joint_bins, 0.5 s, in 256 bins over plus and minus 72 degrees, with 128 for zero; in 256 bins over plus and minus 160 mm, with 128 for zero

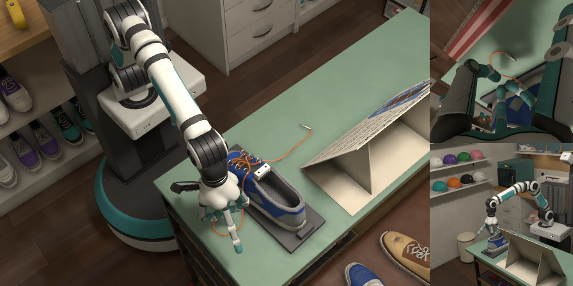R joints 12 22 82 2 70 -97, 644 -118 66, 11 0 -99, 10 99 2, 14, tips 0 -15 132, 113 -37 129, 9 12 133, -9 12 132, -113 -36 129. Torso joints 454. Base. Camera 1087 -420 1114, -48 33 -81, 66 75 -8

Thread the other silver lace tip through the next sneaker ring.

129 134 131 125 128 184 40 128 125 128 128 128 128 130 131 128 126 131 128 128 128 128 128 128 128 128
